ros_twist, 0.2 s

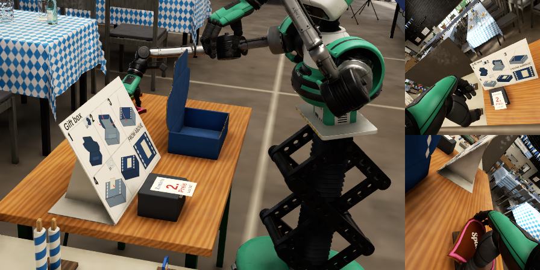R 665 -252 50, 0 0 -100, 57 82 0, 96, tips 15 -17 120, 22 111 121, 4 112 122, -13 107 122, -28 104 102. L 471 351 456, -1 1 -100, -100 0 1, 31, tips 15 -24 124, 21 -71 126, 4 -70 125, -12 -71 122, -27 -73 109. Base. Camera 751 1644 811, -17 -90 -40, -98 16 8

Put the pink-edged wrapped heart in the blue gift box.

right_twist: {linear: {x: -0.001, y: -0.003, z: 0.048}, angular: {x: 0.00, y: 0.00, z: 0.00}}
right_gripper: {position: 0.096}
right_thumb: {thumb_x: 0.001, thumb_y: 0.011, thumb_z: 0.002}
right_index: {index_x: -0.002, index_y: -0.033, index_z: 0.011}
right_middle: {middle_x: -0.001, middle_y: -0.026, middle_z: 0.006}
right_ring: {ring_x: 0.000, ring_y: -0.015, ring_z: 0.000}
right_little: {little_x: 0.000, little_y: -0.006, little_z: 0.006}
left_twist: {linear: {x: 0.000, y: 0.000, z: 0.000}, angular: {x: 0.00, y: 0.00, z: 0.00}}
left_gripper: {position: 0.032}
left_thumb: {thumb_x: 0.000, thumb_y: 0.000, thumb_z: 0.000}
left_index: {index_x: 0.000, index_y: 0.000, index_z: 0.000}
left_middle: {middle_x: 0.000, middle_y: 0.000, middle_z: 0.000}
left_ring: {ring_x: 0.000, ring_y: 0.000, ring_z: 0.000}
left_little: {little_x: 0.000, little_y: 0.000, little_z: 0.000}
cmd_vel: {linear: {x: 0.000, y: 0.000}, angular: {z: 0.00}}
